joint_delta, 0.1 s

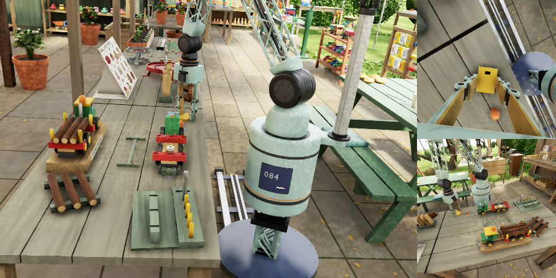R joints 110 32 134 0 14 84, -157 -502 28, 0 0 -100, 24 97 0, 56. Torso joints 34. Base. Camera 1509 122 667, -88 -26 -40, -32 95 7

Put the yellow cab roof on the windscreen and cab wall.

R498487498500515491491 B500500500
